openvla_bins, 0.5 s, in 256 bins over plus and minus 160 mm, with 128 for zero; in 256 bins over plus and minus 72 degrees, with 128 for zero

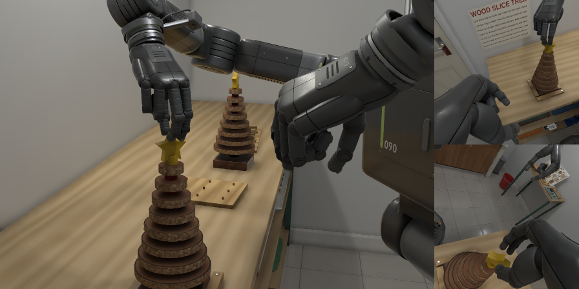R -75 -23 787, -1 96 27, 50 24 -83, 24, tips 15 27 124, 23 67 126, 6 67 125, -10 40 66, -21 39 59. L 102 17 527, 6 77 64, 99 5 -15, 20, tips 15 -22 124, 15 -71 126, 7 -43 74, -10 -40 66, -22 -39 60. Base. Camera 432, 1 -96 -27

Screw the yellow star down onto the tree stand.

128 140 132 128 126 128 32 128 132 128 128 123 127 128 120 128 128 128 128 128 128 128 128 128 128 128 128 128 53 128 128 128 128 128 128 128 128 128 128 128 128 128 128 128 128 128 128
